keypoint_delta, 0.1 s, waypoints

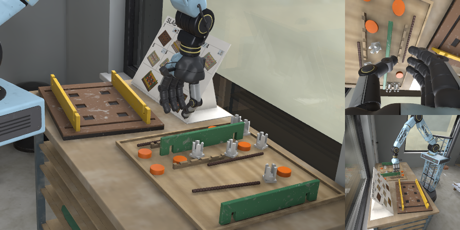R 64 628 1556, -7 99 9, -63 -11 76, 24, tips 0 -25 176, 30 23 178, 0 23 178, -30 22 178. Camera 1556, 2 39 92, 100 -6 0

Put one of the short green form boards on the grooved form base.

R513499473503500492506500506t500500499i500500500m500500500r500500500
